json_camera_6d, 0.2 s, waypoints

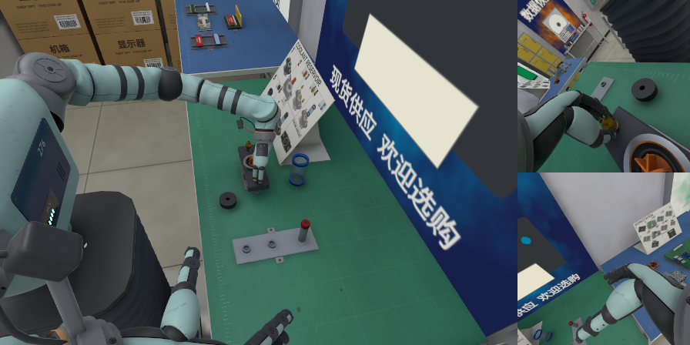R -20 104 274, 26 -29 92, 81 58 -5, 81, tips 13 -10 103, 18 89 104, 3 90 105. L -1 11 958, -3 68 73, 4 -73 68, 15, tips 12 -26 104, 20 -54 105, 5 -53 105. Base. Camera 801, 3 -67 -74
{"right": {"position": [-0.020, 0.104, 0.274], "rotation": [0.520, -0.764, -0.381, 0.814, 0.579, -0.048], "gripper": 0.081, "thumb": [0.013, -0.010, 0.103], "index": [0.018, 0.089, 0.104], "middle": [0.003, 0.090, 0.105]}, "left": {"position": [-0.001, 0.011, 0.958], "rotation": [-0.999, -0.049, 0.007, 0.041, -0.733, 0.679], "gripper": 0.015, "thumb": [0.012, -0.026, 0.104], "index": [0.020, -0.054, 0.105], "middle": [0.005, -0.053, 0.105]}, "base": [0.000, 0.000, 0.000]}

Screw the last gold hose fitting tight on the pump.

{"right": {"position": [-0.020, 0.104, 0.274], "rotation": [0.520, -0.765, -0.380, 0.814, 0.578, -0.048], "gripper": 0.081, "thumb": [0.013, -0.010, 0.103], "index": [0.018, 0.089, 0.104], "middle": [0.003, 0.090, 0.105]}, "left": {"position": [0.000, 0.010, 0.959], "rotation": [-0.896, -0.346, 0.280, 0.444, -0.650, 0.617], "gripper": 0.000, "thumb": [0.013, -0.038, 0.100], "index": [0.018, -0.045, 0.102], "middle": [0.005, -0.046, 0.102]}, "base": [0.000, 0.000, 0.000]}
